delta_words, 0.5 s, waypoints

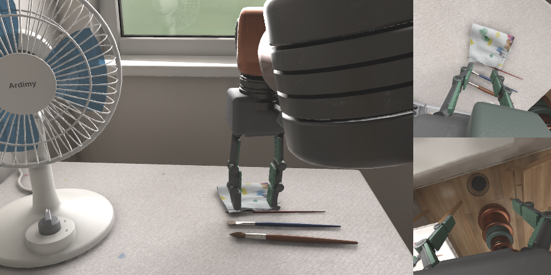R 697 134 880, 0 100 0, 100 0 -7, 138. L 80 349 586, 0 100 1, 99 0 15, 50. Camera 395, 0 38 92, 100 0 0

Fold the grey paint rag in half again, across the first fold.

R right 0 L down 21 away 4 tipaway 0
